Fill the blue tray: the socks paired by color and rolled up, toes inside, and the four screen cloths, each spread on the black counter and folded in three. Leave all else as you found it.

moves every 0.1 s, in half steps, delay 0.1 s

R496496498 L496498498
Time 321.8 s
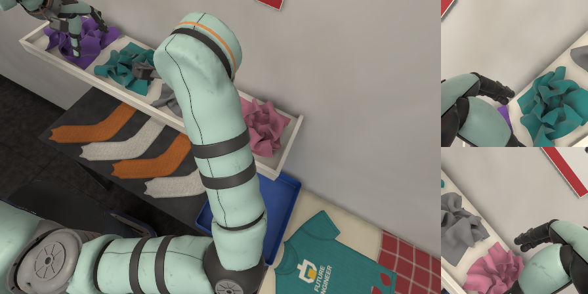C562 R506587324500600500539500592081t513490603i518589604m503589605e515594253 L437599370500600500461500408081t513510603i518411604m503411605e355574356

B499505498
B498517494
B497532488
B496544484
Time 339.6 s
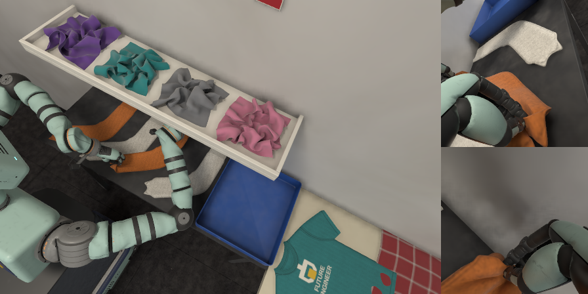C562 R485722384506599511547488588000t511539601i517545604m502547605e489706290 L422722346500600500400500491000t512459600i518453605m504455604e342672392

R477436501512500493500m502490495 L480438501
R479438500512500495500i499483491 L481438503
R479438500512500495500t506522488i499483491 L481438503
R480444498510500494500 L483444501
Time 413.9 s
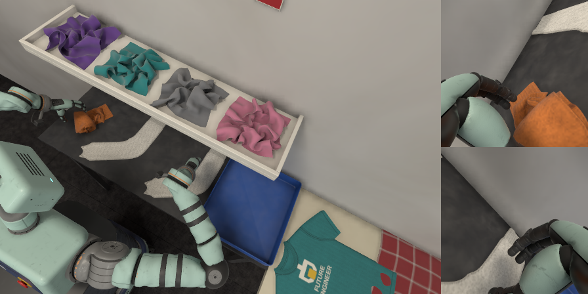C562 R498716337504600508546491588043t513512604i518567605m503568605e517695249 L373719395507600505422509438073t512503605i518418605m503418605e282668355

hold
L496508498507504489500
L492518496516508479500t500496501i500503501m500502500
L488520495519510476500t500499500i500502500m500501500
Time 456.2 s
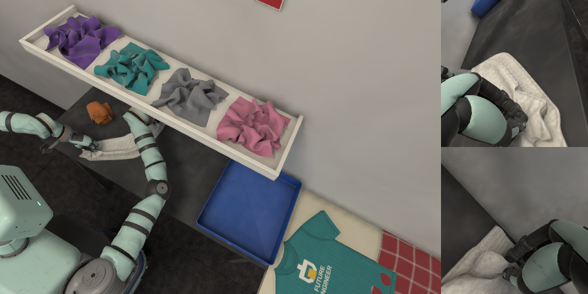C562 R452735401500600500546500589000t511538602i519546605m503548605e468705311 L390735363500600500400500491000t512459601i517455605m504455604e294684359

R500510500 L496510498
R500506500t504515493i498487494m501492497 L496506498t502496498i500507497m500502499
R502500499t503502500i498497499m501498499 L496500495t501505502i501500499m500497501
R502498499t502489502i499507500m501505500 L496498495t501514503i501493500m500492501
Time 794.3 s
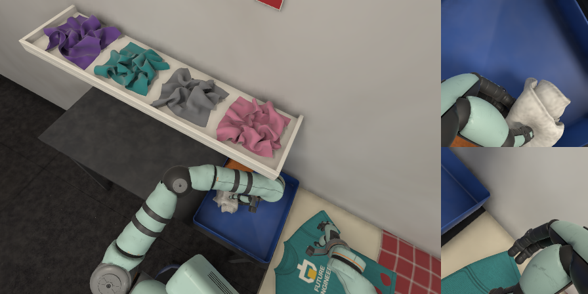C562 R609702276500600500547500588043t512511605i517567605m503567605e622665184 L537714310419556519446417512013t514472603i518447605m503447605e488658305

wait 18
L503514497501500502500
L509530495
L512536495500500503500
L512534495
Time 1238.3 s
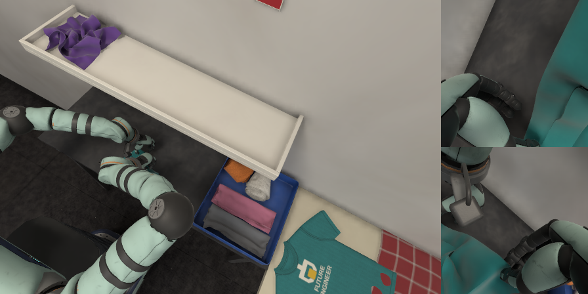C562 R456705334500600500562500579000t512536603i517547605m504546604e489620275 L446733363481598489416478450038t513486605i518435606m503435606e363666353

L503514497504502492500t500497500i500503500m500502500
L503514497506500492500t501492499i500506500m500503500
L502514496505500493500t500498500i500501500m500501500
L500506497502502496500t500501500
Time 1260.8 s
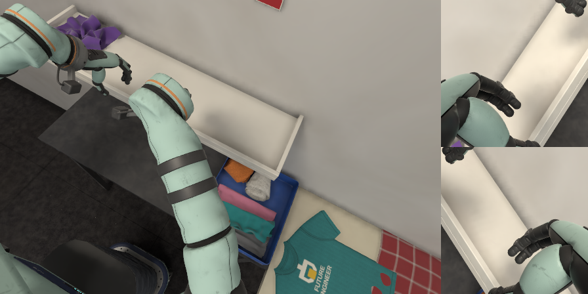C562 R486613331500600500522500597042t512512605i518567605m503567605e505595243 L447613351500600500432500426043t512488604i518433605m503433605e367606326

B502570500
B502569500
B502566500
B502563500
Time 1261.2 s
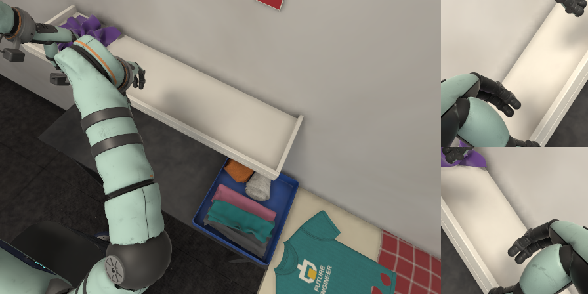C562 R455613348500600500522500597042t512512605i518567605m503567605e471595261 L417613369500600500432500426043t512488604i518433605m503433605e334606345

B501559500
B501556500
B501551500
B501546500
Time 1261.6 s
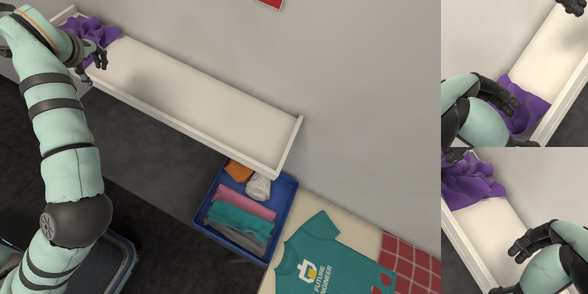C562 R432613361500600500522500597042t512512605i518567605m503567605e449595273 L394613381500600500432500426043t512488604i518433605m503433605e312606357

B501541500
B501535500
B501529500
B501522500
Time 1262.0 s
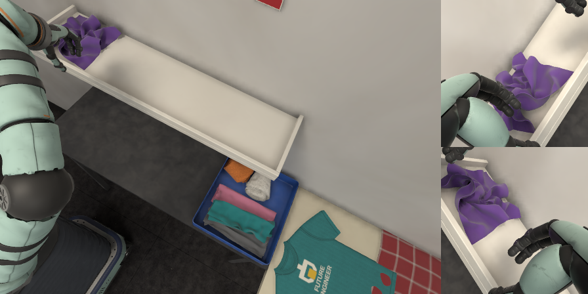C562 R417613369500600500522500597042t512512605i518567605m503567605e436595281 L378613389500600500432500426043t512488604i518433605m503433605e298606364

B501516500
B500509500
hold
hold
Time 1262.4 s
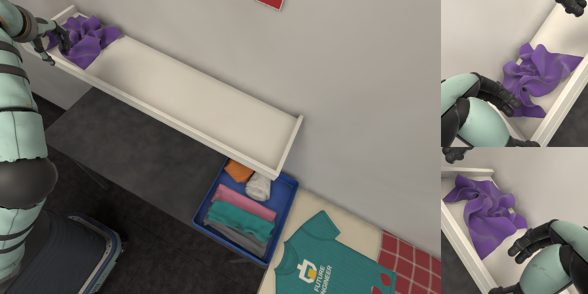C562 R412613372500600500522500597042t512512605i518567605m503567605e432595283 L373613392500600500432500426043t512488604i518433605m503433605e294606367

hold
hold
hold
R504498499500498500500 L501502507500488500500t501500500i500501500m500501500
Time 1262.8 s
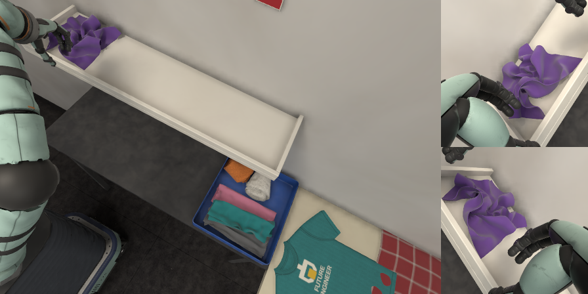C562 R413613371500600500522500597042t512512605i518567605m503567605e432595283 L374613391500600500432500426043t512488604i518433605m503433605e294606367

R515500496500496500500t500501500 L507506512500474500500t501499500i500500501
R523500494500496500500i500499500m500499500 L513506510500470500500i500501500
R525502492500496500500i500498500m500498500 L515506508500470500500t500498500i500502500m500502500
R522502495500496500500t500505499 L512506511502470499500t500496500i500503500
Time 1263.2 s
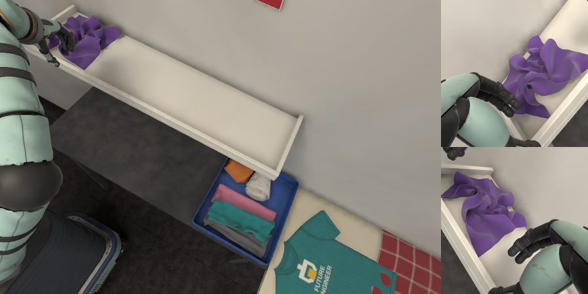C562 R416613371500600500520500598041t512513605i518566605m503567605e434596282 L376615394500600499447500415042t513488604i518433605m503434605e299604365

R520500496500494500500t500501500m500498500 L510508512503470500500t500498500
R517498496t500504500i500498500 L509508514500470500500t500496500i500502500m500501500
R517500496500496500500t500500501m500499500 L509506514500472500500t500501500i500501500
R520500496500496500500t500504500i500498500m500499500 L510508512501472502500t499500500m500501500
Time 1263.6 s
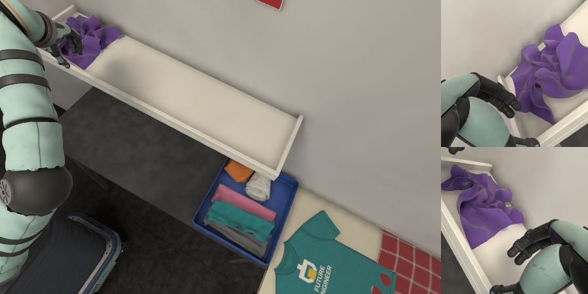C562 R420614371500600500517500599037t513515604i518565605m503565605e436598282 L379616397500600500465500406037t513485604i518436605m503435605e303603363

R520500496500496500500t500499500i500501500 L512508511502470499500
R517502499500496500500i500500501m500499500 L512510511502470499500t500495500i500503500m500501500
R511502501t500499500 L508512509500470500500t500499500i500502500m500502500
R508502504502498499500i500499500 L505512509501470502500t501496500i500503500
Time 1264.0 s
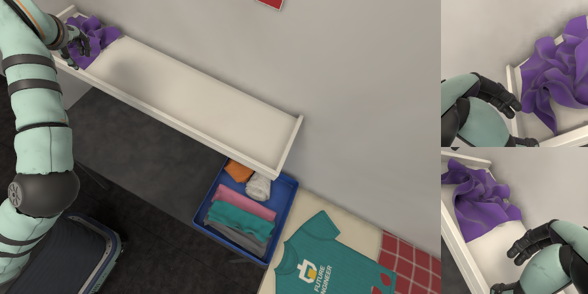C562 R425615370499600500513500599036t513516605i518564605m503564605e439600281 L382619400500600500487500401036t512485604i517437605m503436605e310603360

R509502505502496499500t500501500i500498500 L506512510503470500500t500501500i500501500
R509504505m500499500 L506514510502470499500t500501500m500501500
R511504504i500499500 L506514508500470500500t500501500
R511502504500498500500 L508512509500470500500t500499500m500501500
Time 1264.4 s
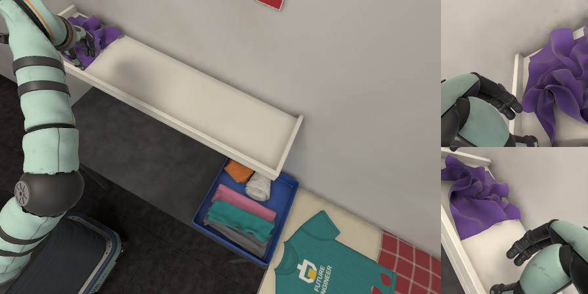C562 R428616372500600500511500599034t513516605i518563606m503563605e440601282 L384623403500600500513500401032t513483604i517439605m503438605e321604356

R508502504 L506512508500472500500t500499500
L503508503500482500500
R499498498
hold
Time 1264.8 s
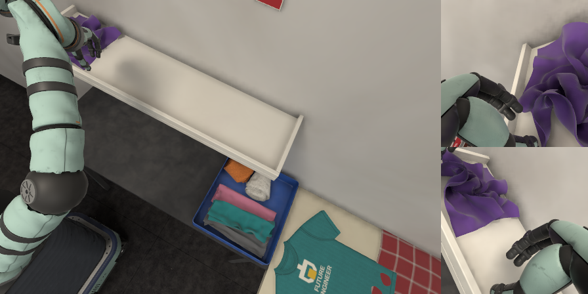C562 R430617373500600500511500599034t513516605i518562606m503563605e441602283 L386625405500600499529499404031t513483604i517439605m503439605e327606354

L493496498
hold
hold
L496500498
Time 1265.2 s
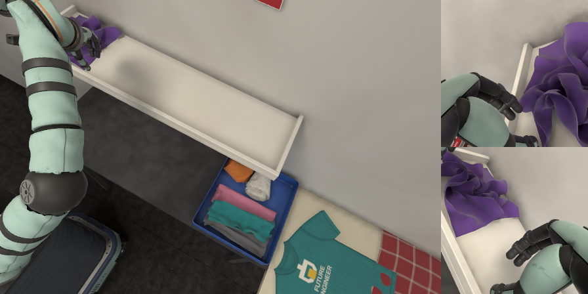C562 R430617373500600500511500599034t513516605i518562606m503563605e441602283 L385625405500600499530499404031t513483604i517439605m503439605e327606353

R494496500 L495500497
R494496500
hold
hold
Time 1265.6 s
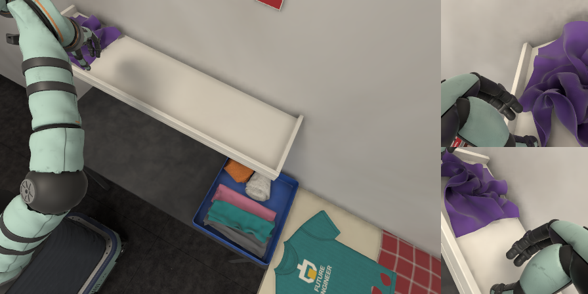C562 R430617373500600500511500599034t513516605i518562606m503563605e440602283 L385626405500600500530500404031t513483604i517439605m503439605e327606354

hold
L496514498
L497530500
L497536503
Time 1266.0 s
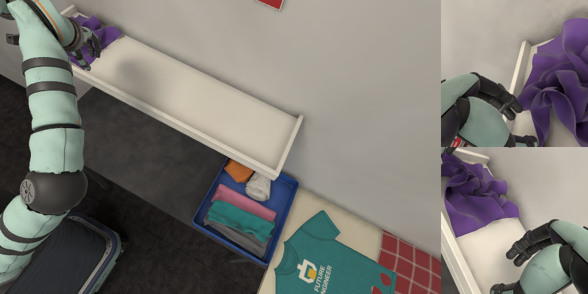C562 R430617373500600500511500599034t513516605i518562606m503563605e440602283 L385629405500600500529500404031t513483604i517439605m503439605e325607355

L496534501
L496526498
L496518498
L496516498
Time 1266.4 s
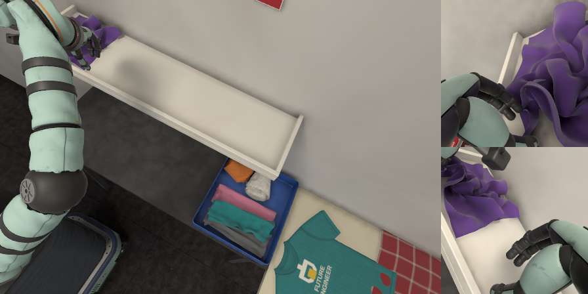C562 R430617373500600500511500599034t513516605i518562606m503563605e440602283 L385635406500600500529500404031t513483604i517439605m503439605e323608358

L497514497
L497506497
hold
hold
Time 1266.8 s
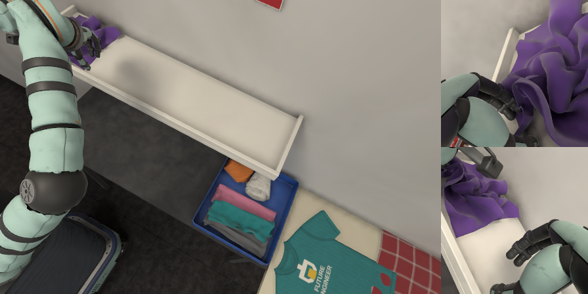C562 R430617373500600500511500599034t513516605i518562606m503563605e440602283 L385638406500600500530500404031t513483604i517439605m503439605e322608359

hold
Lt500499500i500501500
Lt500494499i500504499m500502499
L497498500t500499500i500501500m500501500
Lt500493499i500504500m500503500
Lt500501500i500499500m500499500
Lt500495499i500503499m500501499
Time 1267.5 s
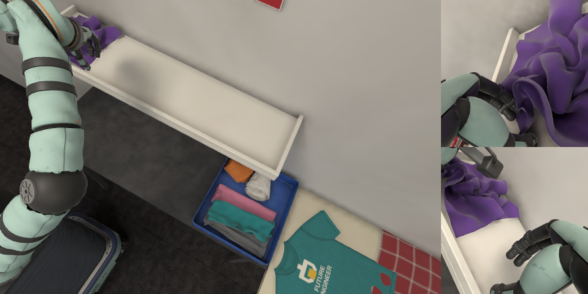C562 R430617373500600500511500599034t513516605i518562606m503563605e440602283 L385638406500600499530499404025t513478604i517442605m504441605e322608359

Lt500502500i500499500m500499500
Lt500496500i500504500m500502500
Lt501490498i500507499m500504500
Lt501484496i500511498m500506499
Lt501486496i500509498m500506499
L497498497t501490497i500507498m500505499
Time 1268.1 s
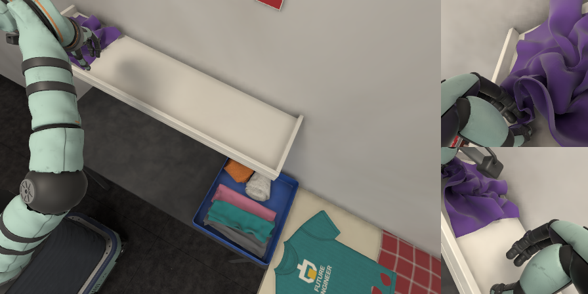C562 R430617373500600500511500599034t513516605i518562606m503563605e440602283 L385638406500600499530499404004t514465601i517452603m504445604e322608359

Li500505498m500505499
Lt500497499i500504499
Lt500495499i500506499m500503500
Lt500494498m500502500
L496498498t501493498i499507498m500502500
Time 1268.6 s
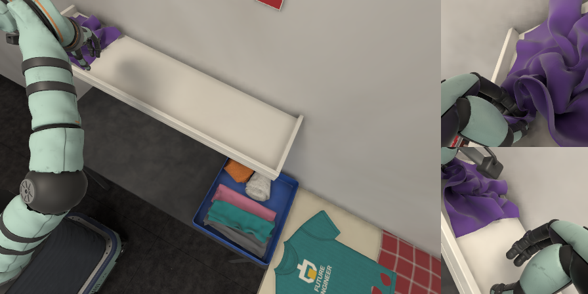C562 R430617373500600500511500599034t513516605i518562606m503563605e440602283 L385638406500600499530499404000t514464601i518452604m504450603e322608359

Lt501492497i499508497m500503499
Lt501491497
Li500509497
Lm500502500
hold
hold
Lt501490496i499510496m500503499
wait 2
L496494498500502500500
L496484498500506500500
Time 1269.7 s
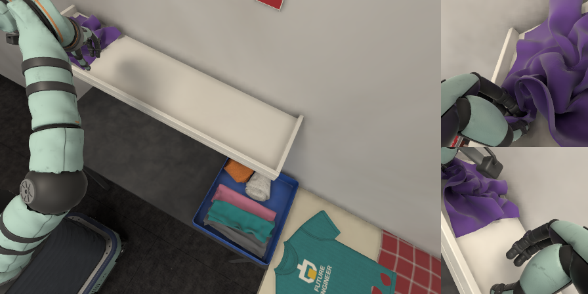C562 R430617373500600500511500599034t513516605i518562606m503563605e440602283 L385638406500600499529499404000t514464602i518453604m503454603e322608359

L496474498502508499500
L493472498502510499500
L493472498500510500500
L494472500500510500500
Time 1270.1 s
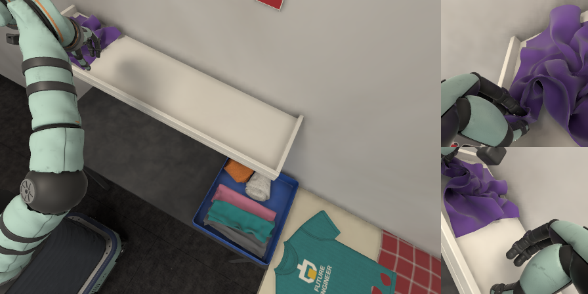C562 R430617373500600500511500599034t513516605i518562606m503563605e440602283 L385633406500600500523500403000t514464602i519453604m503454603e320607359

L496476498500510500500
L496486498
hold
hold
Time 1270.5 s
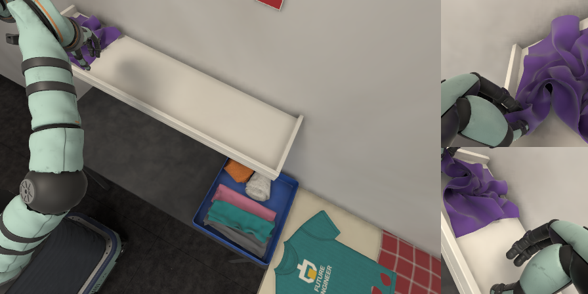C562 R430617373500600500511500599034t513516605i518562606m503563605e440602283 L384630406500600500518500402000t514464602i519453604m503454603e320606359

L497498497
hold
R494498500 L496496498500504500500
R491502508500502500500 L492494499500516500500
R488506513499506498500 L488494502502526499500
R486506517499508498500 L485494504502530499500
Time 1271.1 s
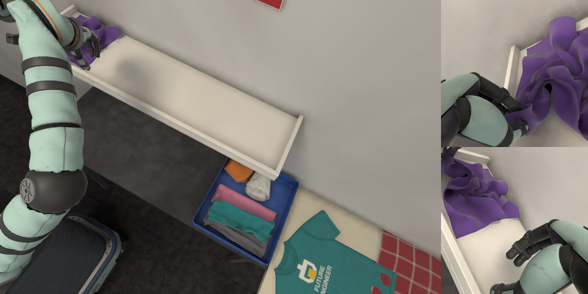C562 R429618374500600500512500599034t513516605i518562606m503563605e439602285 L384629406500600500510500400000t514464602i519453604m503454603e316606361

R484506519500508500500 L484492503500530500500
R486506517500508500500 L487492500499530498500
R489506515502508499500 L489492499499530498500t501490496
R488506513502506499500 L488492502500530500500
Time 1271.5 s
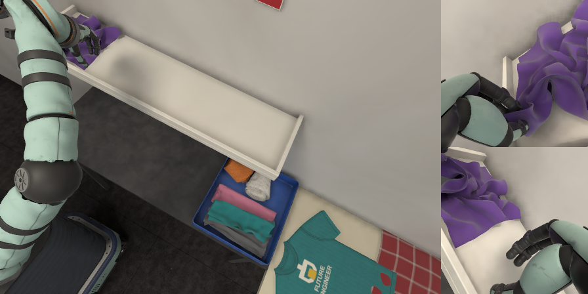C562 R427620378500600499517501599034t513516605i518562606m503563605e437602287 L382628407500600500489500401000t514464602i519453604m503454603e310607364

R486506514500506500500 L488494502500530500500
R487506516500508500500 L488492502500530500500
R486508517502508499500 L488494502500528500500
R480512520503508500500 L490494501500524500500
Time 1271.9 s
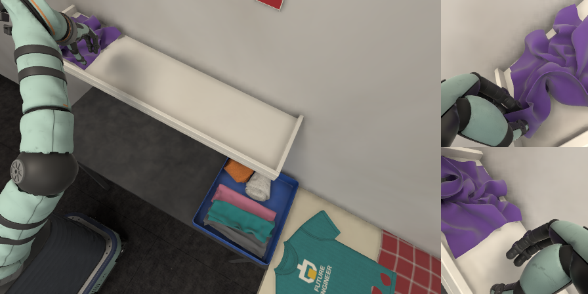C562 R424622383500600500523500597034t513516605i518562606m503563605e434602292 L380627408500600501464501407000t513463602i519453604m503454603e302610368

R477514519501508502500 L492496499498520501500
R476516521500508500500e474500525 L493496498499518498500
R477518522500510500500t500501500m500499500 L492496499499518498500
R474516522500510500500 L490494501500520500500
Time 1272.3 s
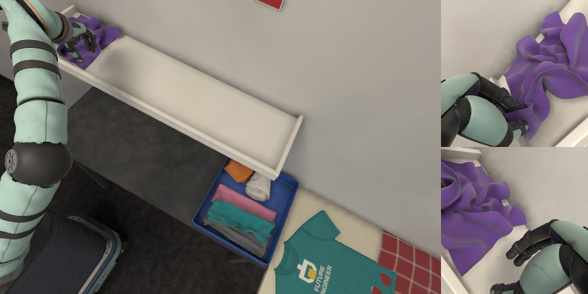C562 R420625387500600500529500596034t513516605i518562606m503563605e430602295 L378627408500600500452500413000t513463602i519453604m503454603e300612370

R476516521502508499500 L492494499500520500500
R476518521502508499500 L492496499500518500500
R480514517500508500500 L493496498500516500500
R491506508
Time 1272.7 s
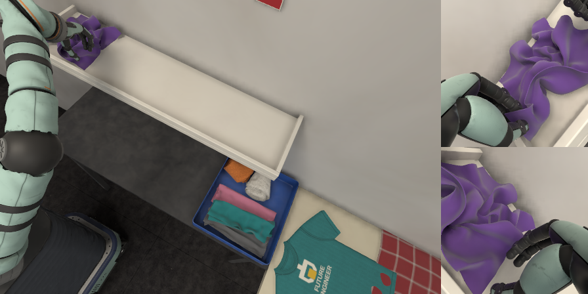C562 R414630392500600500535500594032t513517605i518562606m504562605e425602300 L376627409500600500439500421000t513463602i519453604m503454603e297614372

R497500500
hold
hold
hold
